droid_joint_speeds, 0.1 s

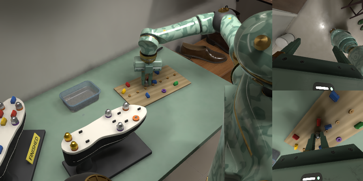R joints 81 81 -85 105 -123 90 69, 432 -452 31, 1 1 -100, -95 -32 -1, 18. L joints 126 13 70 109 23 116 14, 202 579 301, 0 0 -100, 0 -100 0, 110. Torso joints 258. Base. Camera 273 466 787, 16 -74 -66, -97 -23 2

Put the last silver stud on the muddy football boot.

[0.29, -0.03, 0.15, 0.36, -0.14, 0.63, -0.24, 1.00, 0.00, 0.00, 0.00, 0.00, 0.00, 0.00, 0.00, 0.00, 0.000, 0.000, 0.000, 0.00]
